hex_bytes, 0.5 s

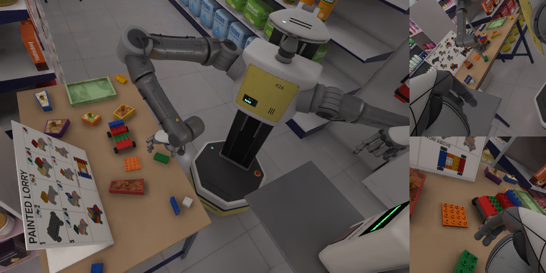R -56 809 537, 0 100 1, -95 0 30, 82, tips 11 2 133, 26 100 135, 7 100 135, -11 43 71. L 622 489 395, 1 100 0, 100 -1 -9, 55, tips 11 -2 134, 16 -100 136, 7 -47 80, -11 -44 71. Base. Camera 867, 13 77 62, 99 -16 0

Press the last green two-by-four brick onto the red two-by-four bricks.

80A8099508058277F35B980F8738007F77988008007C2800800800800800800800800800800788800800800800800800800800800800800800800800800
